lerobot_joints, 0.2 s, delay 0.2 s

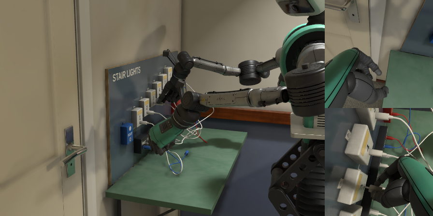R joints 60 34 -56 93 33 -100 156, 594 -182 1040, 58 30 -75, -10 -90 -43, 2, tips 15 34 125, 16 58 126, 7 45 65, -10 42 58, -21 41 52. L joints -6 86 -11 124 60 -39 86, 441 270 1000, 11 -60 -80, -88 -43 21, 14, tips 15 -26 125, 15 -67 125, 7 -43 74, -10 -40 66, -21 -39 59. Torso joints 355. Base. Camera 102 1349 1389, 29 -93 -23, -95 -30 1
{"right_j1.pos": 59.7, "right_j2.pos": 34.0, "right_j3.pos": -56.4, "right_j4.pos": 93.4, "right_j5.pos": 33.2, "right_j6.pos": -99.5, "right_j7.pos": 155.6, "right_grip.pos": 2, "right_thumb_x.pos": 14.6, "right_thumb_y.pos": 34.4, "right_thumb_z.pos": 125.0, "right_index_x.pos": 15.7, "right_index_y.pos": 58.0, "right_index_z.pos": 125.9, "right_middle_x.pos": 6.8, "right_middle_y.pos": 44.7, "right_middle_z.pos": 64.7, "right_ring_x.pos": -10.3, "right_ring_y.pos": 42.3, "right_ring_z.pos": 57.7, "right_little_x.pos": -21.4, "right_little_y.pos": 40.9, "right_little_z.pos": 52.3, "left_j1.pos": -5.5, "left_j2.pos": 85.7, "left_j3.pos": -10.8, "left_j4.pos": 123.7, "left_j5.pos": 59.7, "left_j6.pos": -39.2, "left_j7.pos": 86.2, "left_grip.pos": 15, "left_thumb_x.pos": 14.9, "left_thumb_y.pos": -25.9, "left_thumb_z.pos": 124.6, "left_index_x.pos": 15.0, "left_index_y.pos": -67.3, "left_index_z.pos": 125.3, "left_middle_x.pos": 6.6, "left_middle_y.pos": -43.4, "left_middle_z.pos": 74.2, "left_ring_x.pos": -9.6, "left_ring_y.pos": -39.9, "left_ring_z.pos": 66.4, "left_little_x.pos": -21.5, "left_little_y.pos": -39.2, "left_little_z.pos": 59.2, "t1.pos": 354.8, "forward.pos": 0.0, "left.pos": 0.0, "turn_left.pos": 0.0}

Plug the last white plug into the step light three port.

{"right_j1.pos": 60.1, "right_j2.pos": 33.3, "right_j3.pos": -56.5, "right_j4.pos": 92.0, "right_j5.pos": 32.9, "right_j6.pos": -99.0, "right_j7.pos": 155.1, "right_grip.pos": 0, "right_thumb_x.pos": 15.8, "right_thumb_y.pos": 43.4, "right_thumb_z.pos": 122.6, "right_index_x.pos": 16.9, "right_index_y.pos": 50.2, "right_index_z.pos": 123.5, "right_middle_x.pos": 6.8, "right_middle_y.pos": 44.7, "right_middle_z.pos": 64.3, "right_ring_x.pos": -10.5, "right_ring_y.pos": 42.5, "right_ring_z.pos": 57.1, "right_little_x.pos": -21.4, "right_little_y.pos": 41.7, "right_little_z.pos": 51.6, "left_j1.pos": -5.3, "left_j2.pos": 85.3, "left_j3.pos": -10.9, "left_j4.pos": 123.5, "left_j5.pos": 59.7, "left_j6.pos": -39.5, "left_j7.pos": 85.9, "left_grip.pos": 15, "left_thumb_x.pos": 15.0, "left_thumb_y.pos": -26.0, "left_thumb_z.pos": 124.6, "left_index_x.pos": 14.9, "left_index_y.pos": -67.0, "left_index_z.pos": 125.2, "left_middle_x.pos": 6.5, "left_middle_y.pos": -44.1, "left_middle_z.pos": 74.1, "left_ring_x.pos": -9.6, "left_ring_y.pos": -39.9, "left_ring_z.pos": 66.6, "left_little_x.pos": -21.0, "left_little_y.pos": -39.6, "left_little_z.pos": 58.4, "t1.pos": 354.8, "forward.pos": 0.0, "left.pos": 0.0, "turn_left.pos": 0.0}
